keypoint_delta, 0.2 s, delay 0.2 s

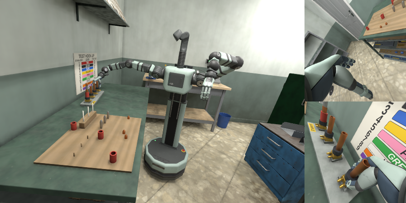R -512 391 1335, 17 96 -24, -82 0 -57, 29, tips 11 18 104, 20 59 105, 6 60 105, -9 34 54. L 331 213 780, 0 100 0, 41 0 91, 81, tips 13 10 103, 18 -89 104, 3 -89 105, -11 -90 102. Base. Camera 455, 4 34 94, 99 -11 0

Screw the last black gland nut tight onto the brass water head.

R513500506466500466479500511t504515496i499492498m499492497r500500497 L500500499500501500500501500 B500500500
